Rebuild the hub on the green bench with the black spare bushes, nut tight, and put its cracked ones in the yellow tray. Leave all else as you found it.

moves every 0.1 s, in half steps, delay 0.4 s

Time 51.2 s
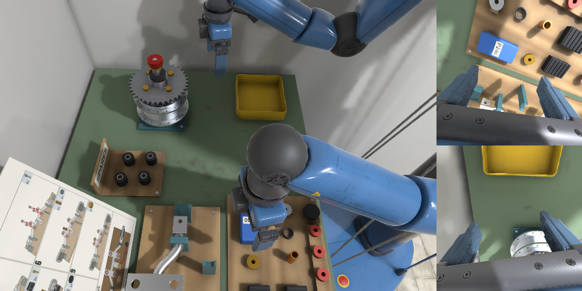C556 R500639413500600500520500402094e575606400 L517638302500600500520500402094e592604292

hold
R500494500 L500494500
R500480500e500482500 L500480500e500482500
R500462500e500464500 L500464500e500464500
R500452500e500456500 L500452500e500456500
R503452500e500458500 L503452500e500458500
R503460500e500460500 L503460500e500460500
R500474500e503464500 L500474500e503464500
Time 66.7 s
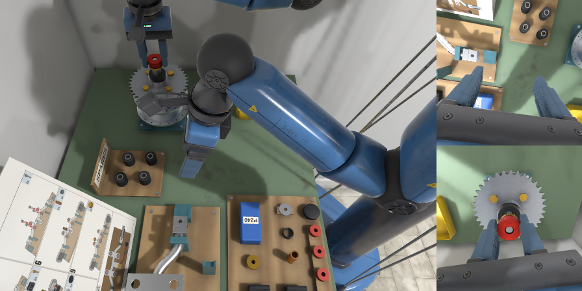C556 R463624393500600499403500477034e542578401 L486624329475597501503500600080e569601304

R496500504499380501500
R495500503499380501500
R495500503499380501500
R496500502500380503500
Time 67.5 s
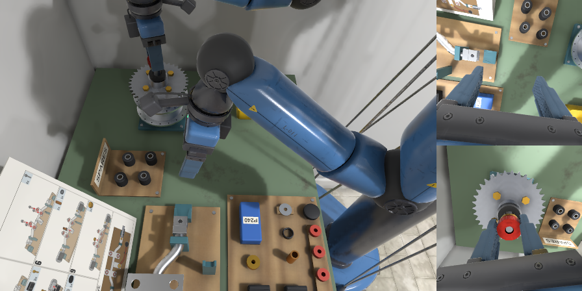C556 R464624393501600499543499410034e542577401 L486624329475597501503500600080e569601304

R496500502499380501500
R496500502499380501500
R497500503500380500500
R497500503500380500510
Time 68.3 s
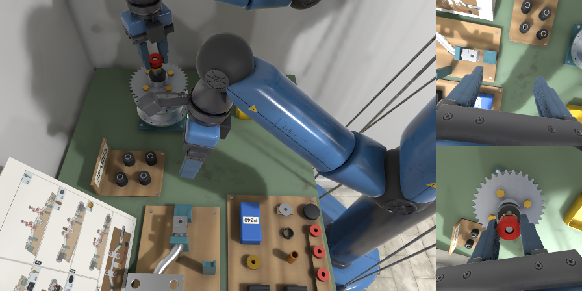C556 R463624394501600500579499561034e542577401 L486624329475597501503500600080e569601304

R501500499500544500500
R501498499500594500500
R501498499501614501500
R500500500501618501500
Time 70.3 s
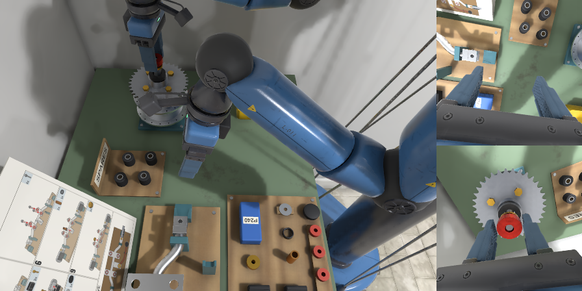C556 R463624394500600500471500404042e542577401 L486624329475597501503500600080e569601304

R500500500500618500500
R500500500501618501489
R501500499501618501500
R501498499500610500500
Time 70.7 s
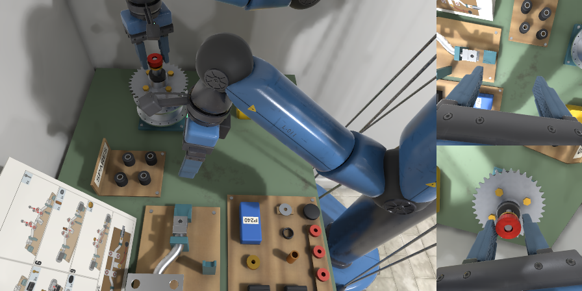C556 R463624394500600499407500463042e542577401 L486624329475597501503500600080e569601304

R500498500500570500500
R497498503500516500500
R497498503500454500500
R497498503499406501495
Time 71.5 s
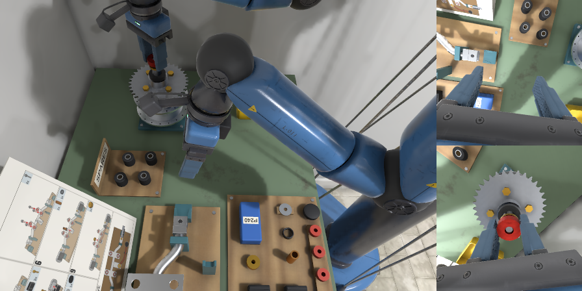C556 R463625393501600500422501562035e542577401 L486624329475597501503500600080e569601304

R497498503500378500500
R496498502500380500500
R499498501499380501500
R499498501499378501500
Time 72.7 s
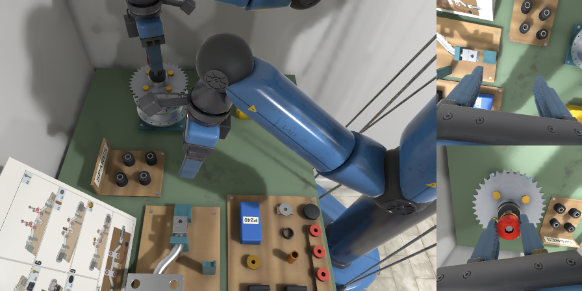C556 R463624393501600500531499405034e542577401 L486624329475597501503500600080e569601304

R497498503500380500500
R496498504500380500500
R496498504500380500500
R496498504500380500510
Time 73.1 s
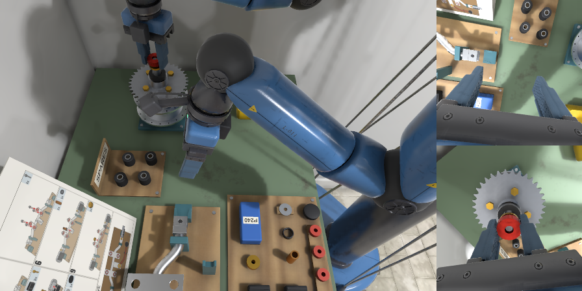C556 R463624393500600500597500476034e542577401 L486624329475597501503500600080e569601304

R496498504500382500508
R496498504500390500500
R496498504500430500500
R500500500500474500500
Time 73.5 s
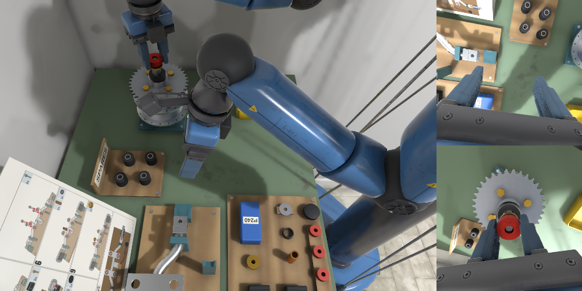C556 R464624393500600500579500561034e542577401 L486624329475597501503500600080e569601304

hold
R501500499
hold
hold
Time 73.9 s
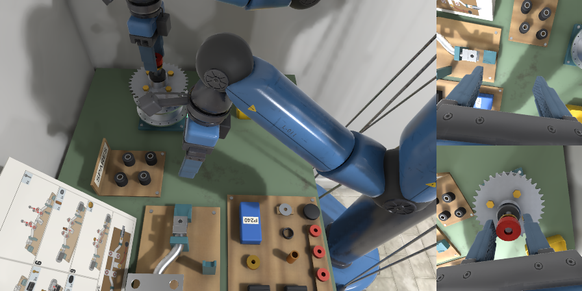C556 R463624394500600500517500598044e542577401 L486624329475597501503500600080e569601304

hold
R500500500500550500500
R500498500500600500500
R500498500500616500500
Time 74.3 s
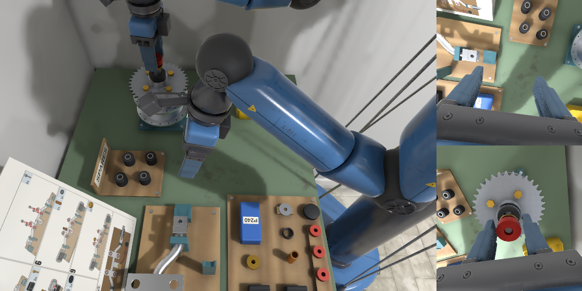C556 R463624394500600500515500599042e542577401 L486624329475597501503500600080e569601304

R500500500500618500500
R501500499500618500500
R500498500500618500500
R500500500500618500500
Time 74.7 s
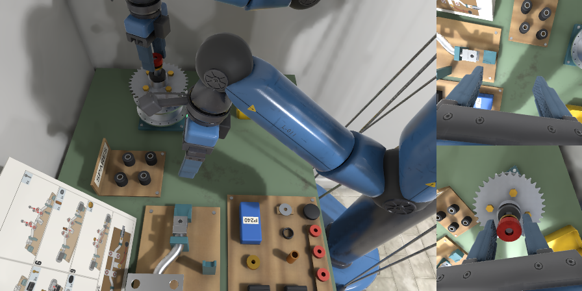C556 R463624394500600500550500586042e542577401 L486624329475597501503500600080e569601304

R501500501500618500500
R503500500500618500500
R500498500500618500500
R500500500501618499500
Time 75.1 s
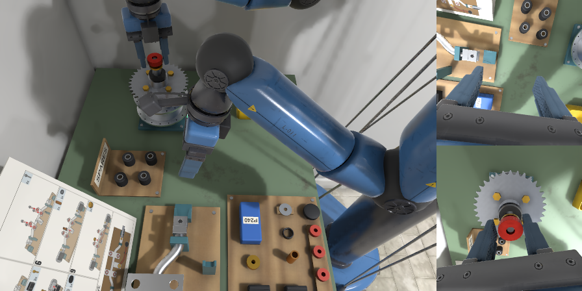C556 R463624394500600500596500526042e542577401 L486624329475597501503500600080e569601304

R500500500500618500500
R500498500500618500500
R500498500500618500500
R500500500500618500500
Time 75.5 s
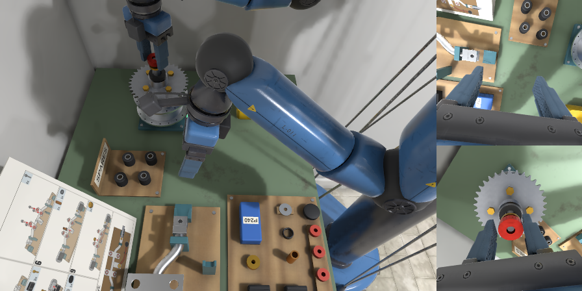C556 R463624394500600499574500432042e542577401 L486624329475597501503500600080e569601304

R501500499500618500500
R501500499500618500500
R500500500500618500500
R500500500500618500500
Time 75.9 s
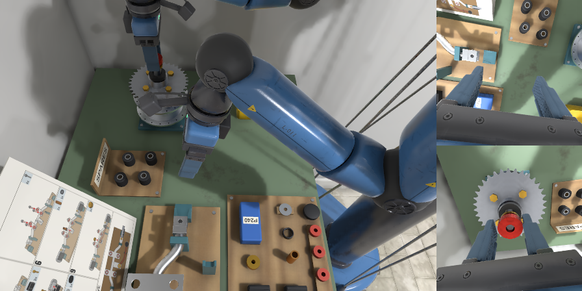C556 R463624394500600500493500400042e542577401 L486624329475597501503500600080e569601304

R500498500500618500500
R500498500500618500500
R500498500500620500489
R501500501501618501500
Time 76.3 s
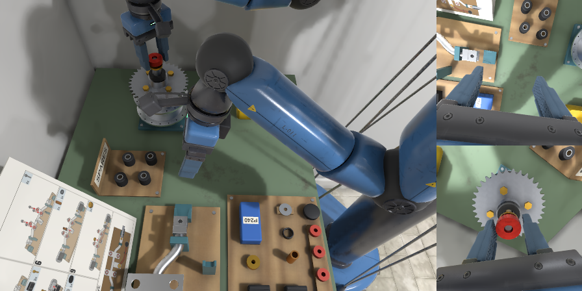C556 R463624394500600500425500434042e542577401 L486624329475597501503500600080e569601304

R501500501501610501500
R500500500500568500500
R496500502500516500500
R496498502500454500500
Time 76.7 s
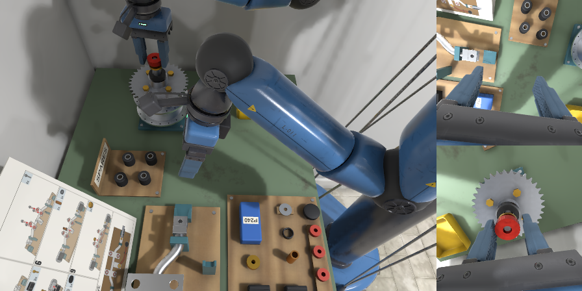C556 R463624394500600499404500529042e542577401 L486624329475597501503500600080e569601304

R497498503500406500495
R497498503499384501500
R497498503499380501500
R497498503500380500500
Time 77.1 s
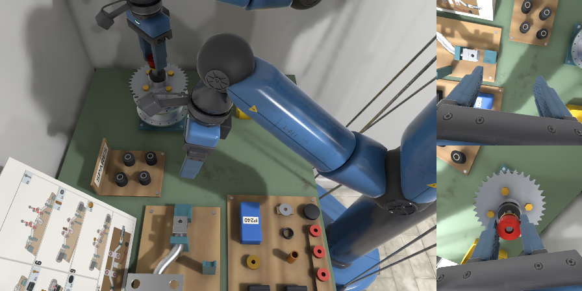C556 R463624393500600500430500572035e542577401 L486624329475597501503500600080e569601304

R497498503500378500500
R497498503500378500500
R497498503500380500500
R497498503500380500500
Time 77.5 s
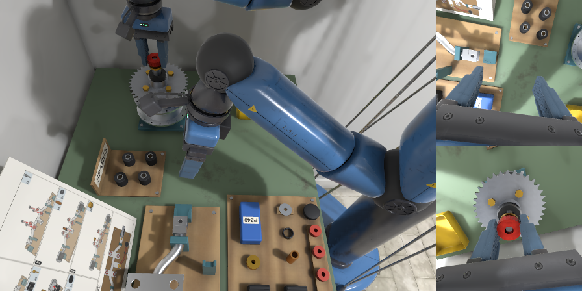C556 R463624393500600499400500502034e542578401 L486624329475597501503500600080e569601304

R497498503500380500500
R497498503500380500500
R497498503500378500500
R497498503499378501500
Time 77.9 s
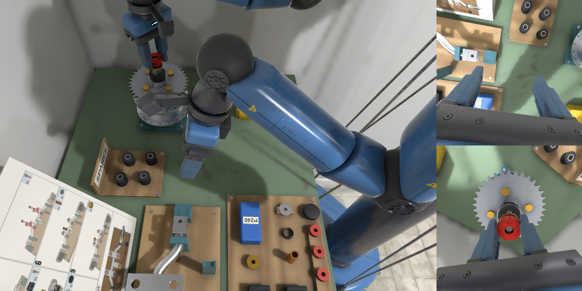C556 R463624393501600500436500423034e542577401 L486624329475597501503500600080e569601304

R496500502499380501500
R496500502500380500500
R497498503500378500500
R497500503500378500500
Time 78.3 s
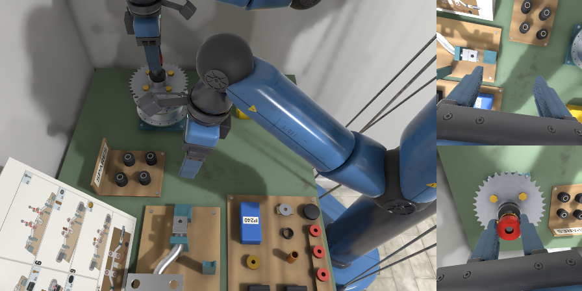C556 R463624393501600500520500402034e542577401 L486624329475597501503500600080e569601304

R497500503500380500500
R497500503500380500500
R497500503500378500500
R497500503500378500500
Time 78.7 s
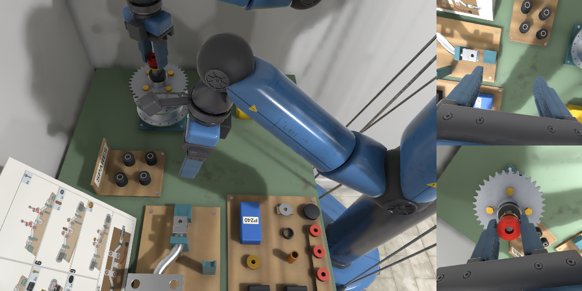C556 R463624393500600500589500455034e542577401 L486624329475597501503500600080e569601304

R497500503500380500510
R497500503500380500508
R497500503500388500500
R497500503500428500500
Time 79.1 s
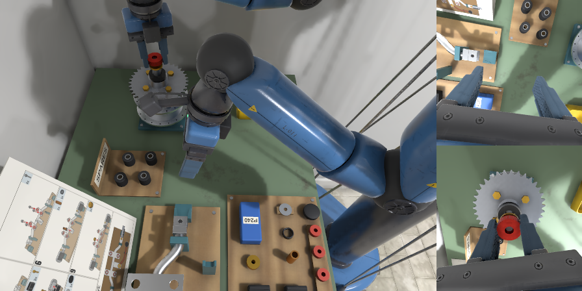C556 R463624393500600500591500541034e542577401 L486624329475597501503500600080e569601304

R500500500500482500500
R501498499500546500500
R501498499500594500500
R501498499500612500500
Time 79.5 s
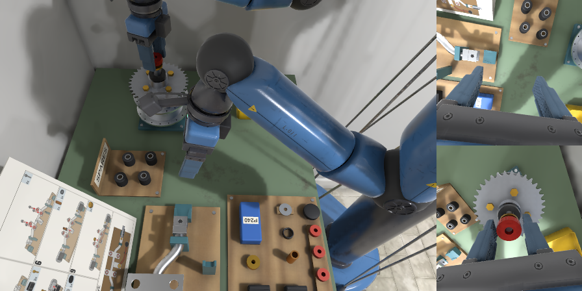C556 R463624394500600500527500596042e542577401 L486624329475597501503500600080e569601304

R500500500500616500500
R500500500500618500500
R500500500500618500500
R500500500500618500500
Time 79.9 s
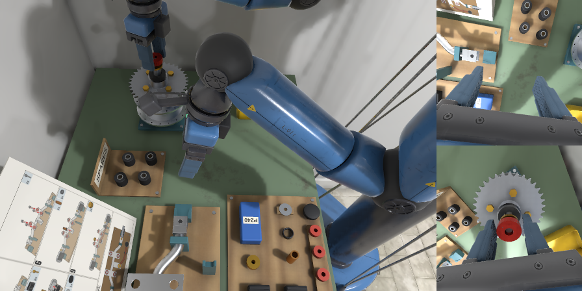C556 R463624394500600500550500587042e542577401 L486624329475597501503500600080e569601304

R501500501500616500500
R501498501500618500500
R500498500500618500500
R500500500500618500500
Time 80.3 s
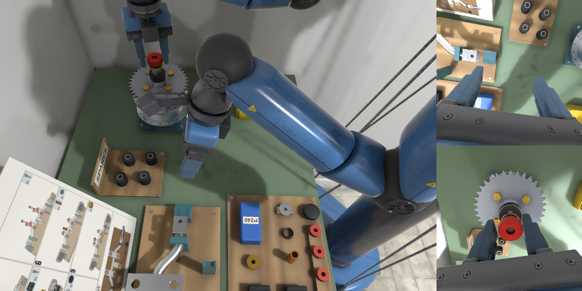C556 R463624394500600500596500526042e542577401 L486624329475597501503500600080e569601304

R501500499500618500500
R501500499500616500500
R500498500500616500500
R500498500500618500500
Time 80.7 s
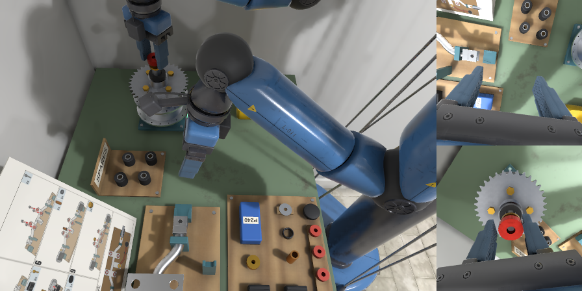C556 R463624394500600500574500433042e542577401 L486624329475597501503500600080e569601304

R500500500500618500500
R500500500500618500500
R500498500500618500500
R500498500500618500500
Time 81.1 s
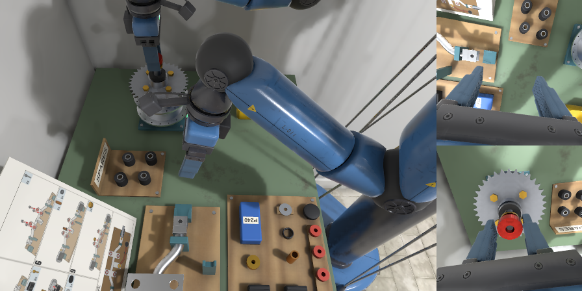C556 R463624394500600500495500400042e542577401 L486624329475597501503500600080e569601304

R500500500500616500500
R500500500501616501500
R500500500501618501500
R501500499500618500500
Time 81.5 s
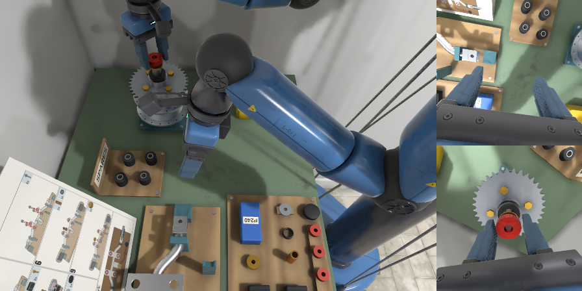C556 R463624394501600500419500442042e541577401 L486624329475597501503500600080e569601304

R501500501500618500489
R501498501500616500500
R500498500500608500500
R496498502501568501500
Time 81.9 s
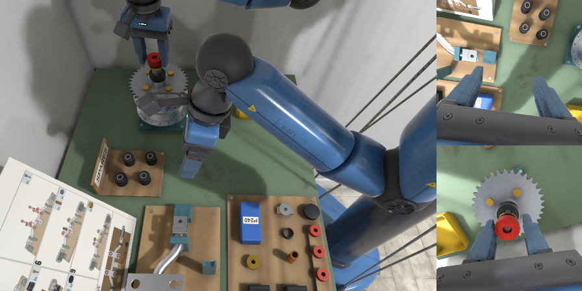C556 R463624394500600500404500527042e542577401 L486624329475597501503500600080e569601304

R496498502501524501500
hold
R496498502500500503495
hold
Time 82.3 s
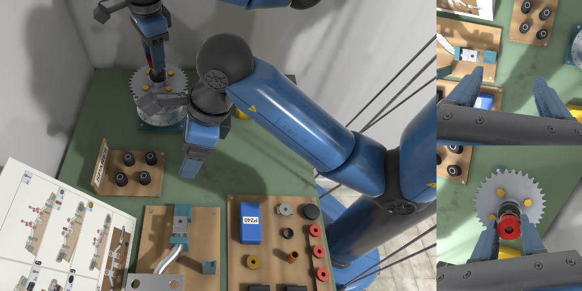C556 R464624393501600500458501591035e542577401 L486624329475597501503500600080e569601304

hold
R496498502500450500500
R496498502500400500500
R496498502500382503500
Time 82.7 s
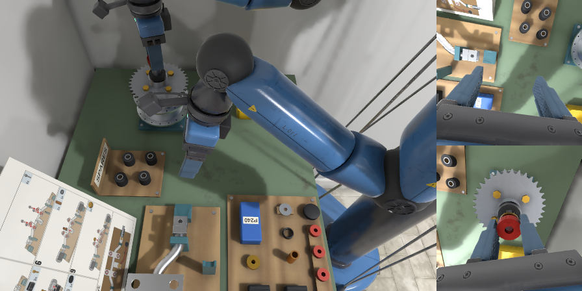C556 R464624393501600500468501595035e542577401 L486624329475597501503500600080e569601304

R496498502499380501500
R496498502500380500500
R496498502500380500500
R496498502500380500500
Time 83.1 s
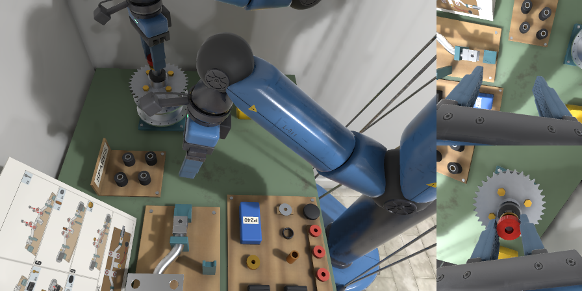C556 R463624393501600500437501578035e542577401 L486624329475597501503500600080e569601304

R496498502499380501500
R497498503499378501500
R497498503500380500500
R497498503500380500500
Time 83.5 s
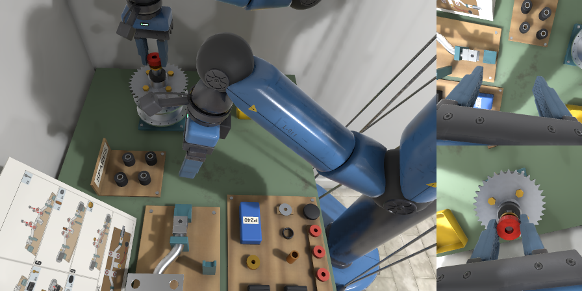C556 R463624393500600500400500500035e542577401 L486624329475597501503500600080e569601304

R497498503500380500500
R497498503500380500500
R497498503499380501500
R497498503499380501500
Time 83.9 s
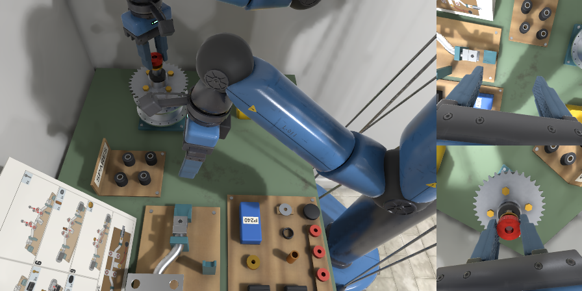C556 R463624393501600499437500422035e542577401 L486624329475597501503500600080e569601304

R497498503500380500500
R497498503500378500500
R497500503500380500500
R497500503500380500500
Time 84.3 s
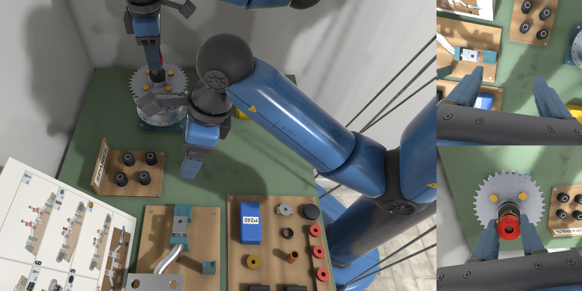C556 R463624393501600499521499402035e542577401 L486624329475597501503500600080e569601304

R497500503500380500500
R497500503500380500500
R496500504500380500500
R496500504500380500500
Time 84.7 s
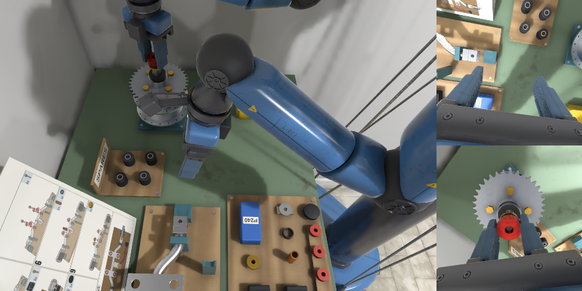C556 R463624393501600500589499455035e541577401 L486624329475597501503500600080e569601304

R496500504499380501500
R497500503499380501500
R497498503500388500500
R497494503500430500500
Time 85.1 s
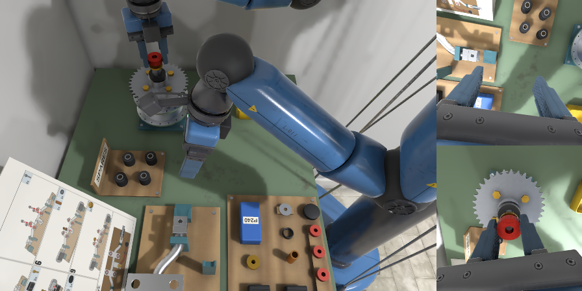C556 R463624393501600500591499541035e542577401 L486624329475597501503500600080e569601304

R497488503500474500500
hold
R499496501500498503500
hold
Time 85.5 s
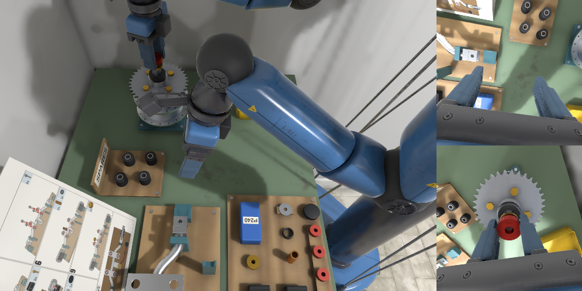C556 R463623393501600500527500596034e542577401 L486624329475597501503500600080e569601304

hold
R499488501
R500480503500502500500
R517482508500514500500
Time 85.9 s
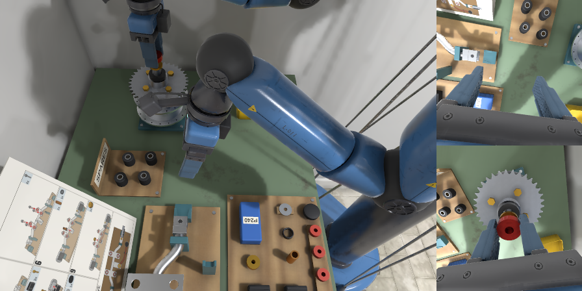C556 R463622394500600500516500599034e542577401 L486624329475597501503500600080e569601304

R540494515500530500500 L500500503500500500482
R564506522501556501500 L498498511
R575514527501580501500 L493496523
R574528526500592500500 L486494546
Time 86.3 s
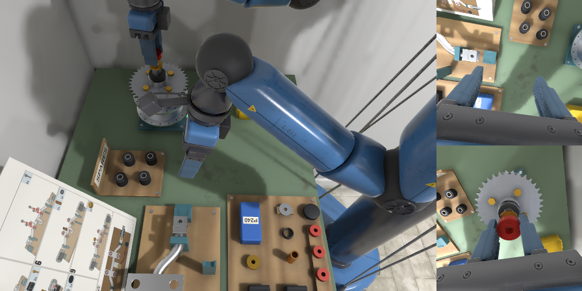C556 R463620394500600500517500599034e541577401 L486624329475597501503500600080e569601304

R564542522499596499500 L476492569
R552550520499598499500 L468490584
R545552519499598499500 L464490591500498500500
R542554516499596499500 L463490596
